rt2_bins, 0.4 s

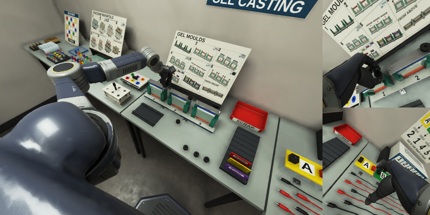R 452 -359 203, 0 0 -100, 100 0 0, 96, tips 15 -12 123, 21 106 124, 4 106 125, -13 107 122, -28 104 102. L 592 386 142, 0 -1 -100, -100 -2 0, 17, tips 14 -28 124, 23 -60 126, 6 -60 125, -10 -43 56, -22 -42 51. Base. Head 37 49. Camera 96 47 617, 52 40 -75, 60 -80 0

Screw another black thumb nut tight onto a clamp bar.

0 128 128 128 128 128 128 0 128 128 128 128 128 128 128 128 128 128 128 128 128 128 128 128 128 126 128 128 128 249 128 128 128 128 128 128 128 128 128 128 128 128 128 128 128 128 128 128 128 128
